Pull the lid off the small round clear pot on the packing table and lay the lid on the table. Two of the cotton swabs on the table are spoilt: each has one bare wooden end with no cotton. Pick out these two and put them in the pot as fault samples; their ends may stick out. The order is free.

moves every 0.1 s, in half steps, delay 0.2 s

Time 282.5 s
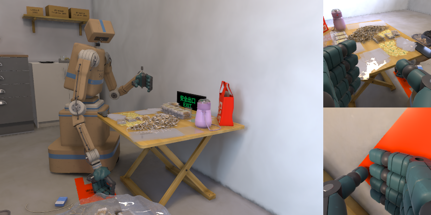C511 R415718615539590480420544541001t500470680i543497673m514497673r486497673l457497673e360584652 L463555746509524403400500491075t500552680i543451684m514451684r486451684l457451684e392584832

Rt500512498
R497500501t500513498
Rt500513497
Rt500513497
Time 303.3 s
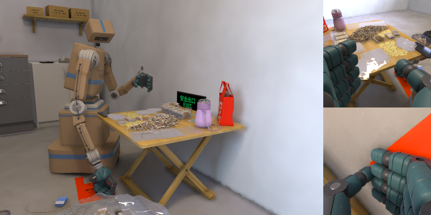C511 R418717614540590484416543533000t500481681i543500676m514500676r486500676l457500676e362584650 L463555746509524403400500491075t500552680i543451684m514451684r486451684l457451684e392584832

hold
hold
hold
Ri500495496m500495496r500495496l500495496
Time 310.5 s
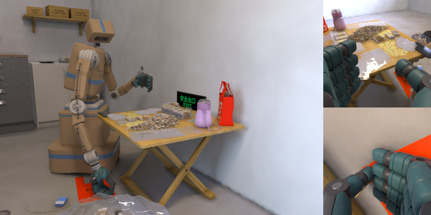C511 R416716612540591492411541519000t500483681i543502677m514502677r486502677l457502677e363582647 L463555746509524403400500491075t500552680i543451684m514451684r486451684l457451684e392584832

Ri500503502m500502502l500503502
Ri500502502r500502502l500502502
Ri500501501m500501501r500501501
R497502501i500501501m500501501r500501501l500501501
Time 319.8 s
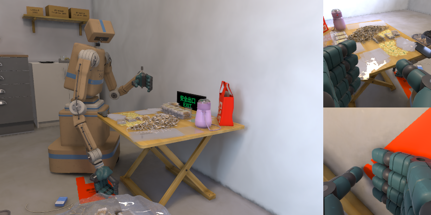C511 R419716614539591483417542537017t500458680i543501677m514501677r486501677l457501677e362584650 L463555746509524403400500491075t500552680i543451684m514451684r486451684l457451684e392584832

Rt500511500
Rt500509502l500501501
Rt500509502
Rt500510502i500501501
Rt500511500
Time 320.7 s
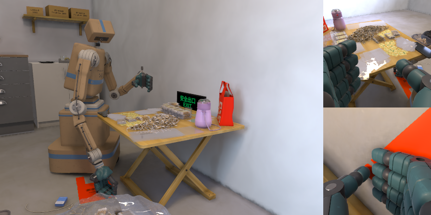C511 R419716614539591483417542536001t500473682i543501677m514501677r486501677l457501677e362584650 L463555746509524403400500491075t500552680i543451684m514451684r486451684l457451684e392584831

hold
hold
Ri500496497m500496497r500496497l500496497
hold
hold
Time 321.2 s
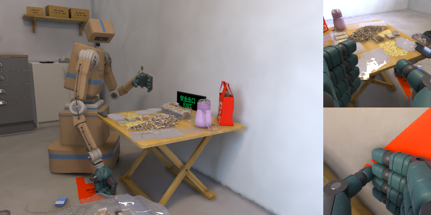C511 R419716614539591483417542536000t500482681i543501677m514501677r486501677l457501677e362584650 L463555746509524403400500491075t500552680i543451684m514451684r486451684l457451684e392584831

hold
Ri500498499m500498499r500498499l500498499
hold
hold
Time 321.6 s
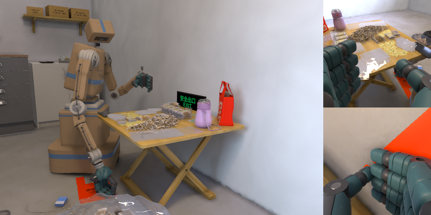C511 R419716614539591483417542536000t500482681i543499675m514499675r486499675l457499675e362584650 L463555746509524403400500491075t500552680i543451684m514451684r486451684l457451684e392584832

hold
hold
Ri500496497m500496497r500496497l500496497
hold
hold
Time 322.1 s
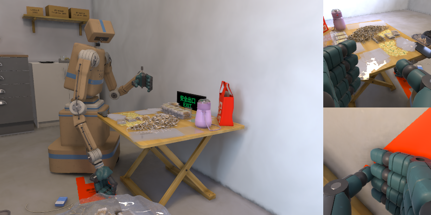C511 R419716614539591483417542536000t500482681i543499675m514499675r486499675l457499675e362584650 L463555746509524403400500491075t500552680i543451684m514451684r486451684l457451684e392584832

hold
hold
hold
Ri500498499l500498499
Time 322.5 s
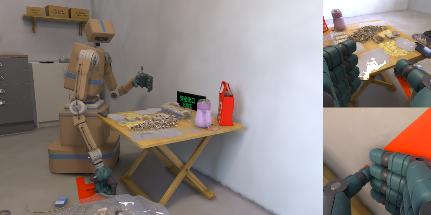C511 R419717614539591483417542536000t500481681i543497673m514497673r486497673l457497673e362584650 L463555746509524403400500491075t500552680i543451684m514451684r486451684l457451684e392584832

Rr500498499
hold
Rm500498499
hold
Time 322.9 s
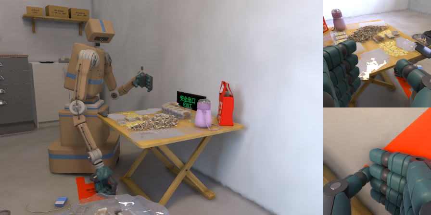C511 R419717614539591483417542536000t500481681i543497673m514497673r486497673l457497673e362584650 L463555746509524403400500491075t500552680i543451684m514451684r486451684l457451684e392584832

hold
Rt500491499
hold
Rt500491499
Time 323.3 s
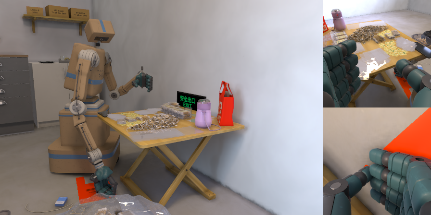C511 R419717614539591483417542536000t500481681i543497673m514497673r486497673l457497673e362584650 L463555746509524403400500491075t500552680i543451684m514451684r486451684l457451684e392584832

Rt500489499
Rt500489500
hold
hold
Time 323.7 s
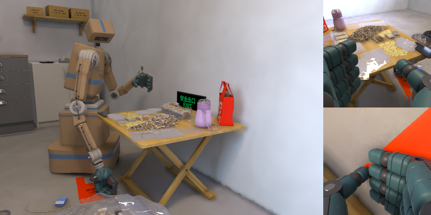C511 R419717614539591483417542536000t500470680i543496673m514496673r486496673l457496673e362584650 L463555746509524403400500491075t500552680i543451684m514451684r486451684l457451684e392584832

hold
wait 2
R499492502
R497488501500498500500
R489486502499496502500
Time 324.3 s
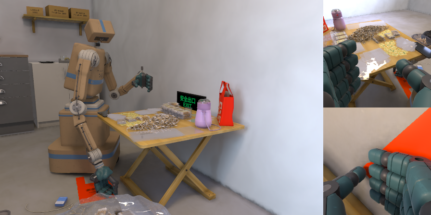C511 R419717614539591483417542536006t500464680i543496673m514496673r486496673l457496673e362584650 L463555746509524403400500491075t500552680i543451684m514451684r486451684l457451684e392584832

R485488505499494502500
R481492506500494500500
R482494509500494500500
R480494508
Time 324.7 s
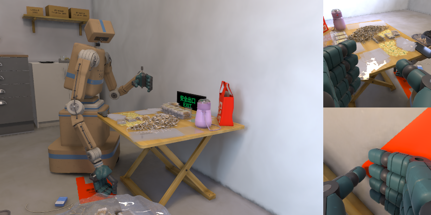C511 R417715615538591484416541534006t500464680i543496672m514496672r486496672l457496672e357583650 L463555746509524403400500491075t500552680i543451684m514451684r486451684l457451684e392584832

R487494508502496501500
R492496504
hold
hold
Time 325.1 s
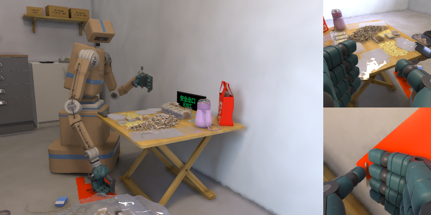C511 R413715617538591486414541531006t500464680i543496672m514496672r486496672l457496672e354582650 L463555746509524403400500491075t500552680i543451684m514451684r486451684l457451684e392584832

hold
Ri500506504m500506504r500506504l500506504
hold
Ri500505504m500505504r500505504l500505504
hold
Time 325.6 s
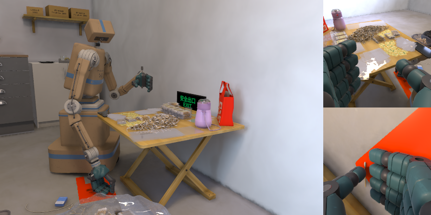C511 R413715617538591486414541531008t500464680i543498674m514498674r486498674l457498674e354582650 L463555746509524403400500491075t500552680i543451684m514451684r486451684l457451684e392584832

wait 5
R505496498
R511498498498502499500
R516500497498504499500
R516500497
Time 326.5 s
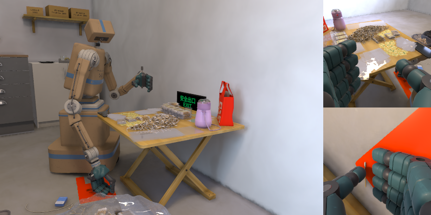C511 R413715616538591486414541531012t500464680i543502677m514502677r486502677l457502677e354582650 L463555746509524403400500491075t500552680i543451684m514451684r486451684l457451684e392584832

R518500496500502500500
R517500495
R517500493
R517498493
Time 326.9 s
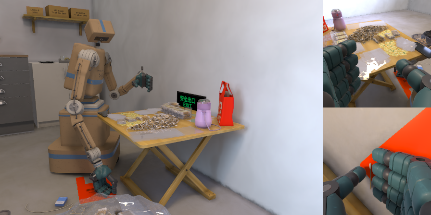C511 R417715616538591485415541533012t500464680i543502677m514502677r486502677l457502677e358583650 L463555746509524403400500491075t500552680i543451684m514451684r486451684l457451684e392584832

R515498493500498500500
R513496492500496500500
R514496490500494500500
R515496493500494500500
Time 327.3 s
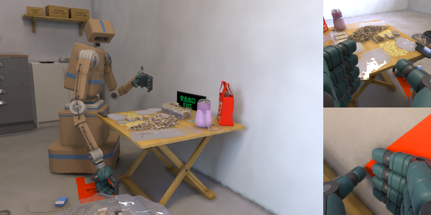C511 R421716614538591485415541532012t500464680i543502677m514502677r486502677l457502677e363584649 L463555746509524403400500491075t500552680i543451684m514451684r486451684l457451684e392584832

R515496493500496500500
R512498491500496500500
R508496494
hold
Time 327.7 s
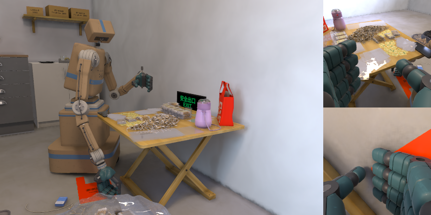C511 R424716612539591487414541529012t500464680i543502677m514502677r486502677l457502677e368583648 L463555746509524403400500491075t500552680i543451684m514451684r486451684l457451684e392584832

hold
hold
hold
R502494501 L499500502
Re486506497 L499504502e503508499
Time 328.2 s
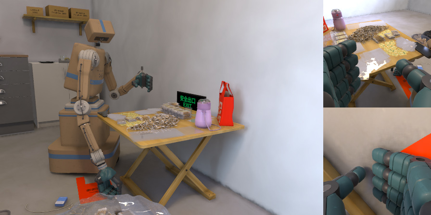C511 R425716612539591487413541528012t500464680i543502677m514502677r486502677l457502677e370583648 L463555746509524403400500491075t500552680i543451684m514451684r486451684l457451684e392584832

Re474510495 L497510501e504514499
Re472512495 L497512501e504516499
Re477510494 L499510502e506516500
Re480510495 L499510502e506514500
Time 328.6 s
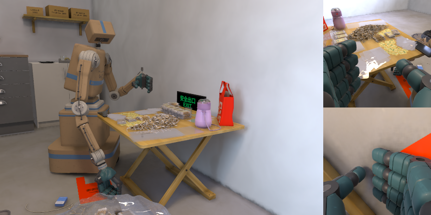C511 R425716612539591487413541528012t500464680i543502677m514502677r486502677l457502677e366584647 L463557746509524403400500491075t500552680i543451684m514451684r486451684l457451684e392586832

R499494502 L497508501e504512499
R497496501 L497504501e504508499
R499496502
hold
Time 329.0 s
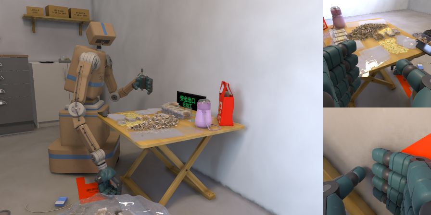C511 R425716612539591487413541528012t500464680i543502677m514502677r486502677l457502677e361587646 L463560746509524403400500491075t500552680i543451684m514451684r486451684l457451684e392589833

hold
hold
hold
R505496498
R511496498500498500500
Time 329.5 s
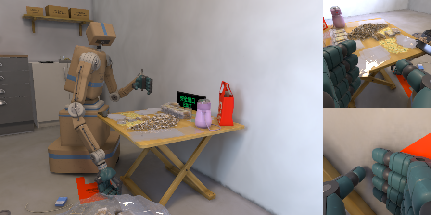C511 R425716612539591487413541528012t500464680i543502677m514502677r486502677l457502677e361587646 L463560746509524403400500491075t500552680i543451684m514451684r486451684l457451684e392589833

R514496496
R515496495500498500500
R513498494497496501500
R515496495498496499500
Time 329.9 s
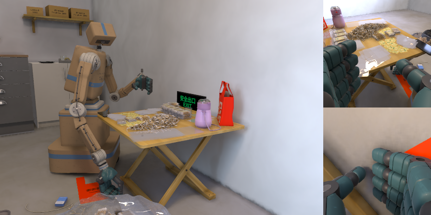C511 R428716611539591488413541527012t500464680i543502677m514502677r486502677l457502677e363587645 L463560746509524403400500491075t500552680i543451684m514451684r486451684l457451684e392589833

R515496495500496500500
R513498494
R510496495500498500500
R504496495499498497500i500501501m500501501r500501501l500501501
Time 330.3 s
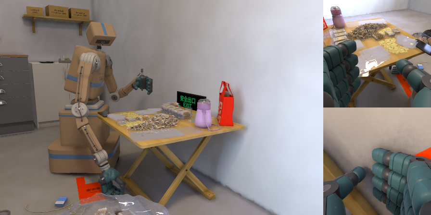C511 R431716610539591489412541525012t500464680i543501677m514501677r486501677l457501677e368587645 L463560746509524403400500491075t500552680i543451684m514451684r486451684l457451684e392589833

R497496497499498497500
R488494498
R490494499498500499500m500501500r500501500
Ri500500499m500500499r500500499l500500499
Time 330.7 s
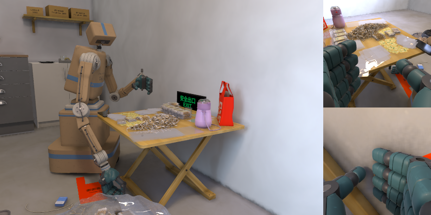C511 R431716609540591489412542523012t500464680i543502678m514502678r486502678l457502678e368587644 L463560746509524403400500491075t500552680i543451684m514451684r486451684l457451684e392589833

R502496501 L499496502
hold
hold
hold
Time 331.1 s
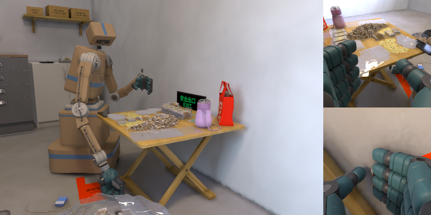C511 R430716608541591489412542523012t500464680i543502677m514502677r486502677l457502677e367587644 L463560746509524403400500491075t500552680i543451684m514451684r486451684l457451684e392589833

hold
hold
R501494503
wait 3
R504496501502496501500
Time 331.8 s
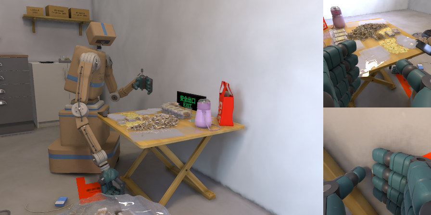C511 R431716609541591489412542523012t500464680i543502677m514502677r486502677l457502677e367587644 L463560746509524403400500491075t500552680i543451684m514451684r486451684l457451684e392589833

R508496503501492503500
R509496503501492504500
R505498504502492505500
hold
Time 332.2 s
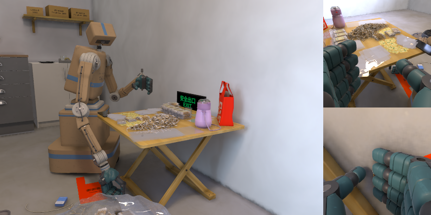C511 R432716609540591491411541520012t500464680i543502677m514502677r486502677l457502677e369587644 L463560746509524403400500491075t500552680i543451684m514451684r486451684l457451684e392589833

R502494501
hold
hold
hold
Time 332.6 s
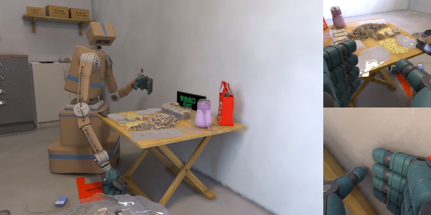C511 R432716610538592493410539518012t500464680i543502677m514502677r486502677l457502677e370586644 L463560746509524403400500491075t500552680i543451684m514451684r486451684l457451684e392589833

R500496500
R500498500
hold
Ri500500501m500500501r500500501l500500501
hold
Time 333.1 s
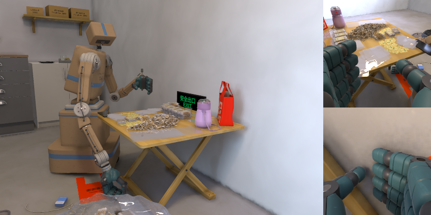C511 R432716609539592493410539518012t500464680i543501677m514501677r486501677l457501677e371586644 L463560746509524403400500491075t500552680i543451684m514451684r486451684l457451684e392589833

Ri500500502m500500502r500500502l500500502
Ri500501502m500501502r500501502l500501502
Ri500502502m500502502r500502502l500502502
R502496501i500503501m500503501r500503501l500503501
Rt500501500
Rt500512500i500500498m500500498r500500498l500500498
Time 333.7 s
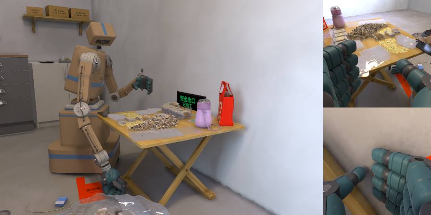C511 R432716609539592493410539518011t500464680i543501678m514501678r486501678l457501678e370586644 L463560746509524403400500491075t500552680i543451684m514451684r486451684l457451684e392589833

R499498502
Rt500512500i500498498m500498498r500498498l500498498
Rt500507500i500498498m500498498r500498498l500498498
Ri500499499m500499499r500499499l500499499
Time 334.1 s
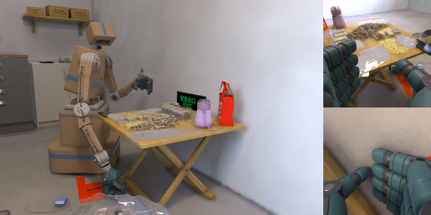C511 R432716610538592493410539518003t500472681i543501676m514501676r486501676l457501676e371586644 L463560746509524403400500491075t500552680i543451684m514451684r486451684l457451684e392589833

Ri500499500m500499500r500499500l500499500
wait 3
R500496500
R500498500
hold
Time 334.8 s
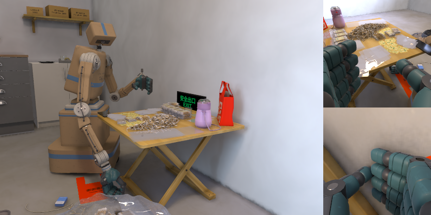C511 R432716610538592493410539518000t500477680i543500676m514500676r486500676l457500676e371586644 L463560746509524403400500491075t500552680i543451684m514451684r486451684l457451684e392589833

hold
hold
Rt500503500
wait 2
Rt500503500
Rt500503500
Rt500503500
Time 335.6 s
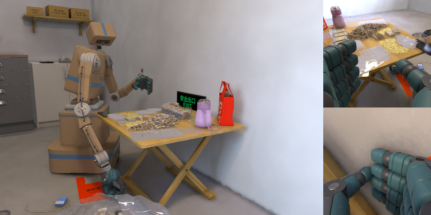C511 R432717609538592493410539518000t500479680i543500676m514500676r486500676l457500676e371587644 L463560746509524403400500491075t500552680i543451684m514451684r486451684l457451684e392589833

hold
Rt500503500
hold
Rt500503500
Rt500504500
Rt500505499
Rt500498499
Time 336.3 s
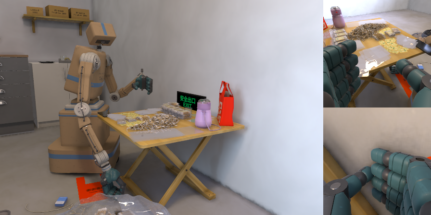C511 R432716609539592493410539518000t500481681i543500676m514500676r486500676l457500676e371587644 L463560746509524403400500491075t500552680i543451684m514451684r486451684l457451684e392589833

hold
hold
Rt500498499
Rt500498499
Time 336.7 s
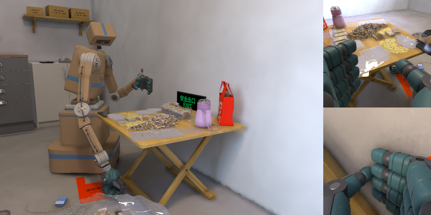C511 R432717609539592493410539518000t500479681i543500676m514500676r486500676l457500676e371587644 L463560746509524403400500491075t500552680i543451684m514451684r486451684l457451684e392589833

Rt500497500
Rt500496501
Rt500495501
hold
Rt500496500
Rt500496500
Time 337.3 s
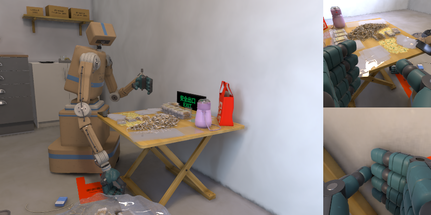C511 R432717609538592493410539518000t500475681i543500676m514500676r486500676l457500676e371587644 L463560746509524403400500491075t500552680i543451684m514451684r486451684l457451684e392589833

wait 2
R499496502499500497500
R499498502498500495500t500501500
R497500503498500493500
R497500501498500493500
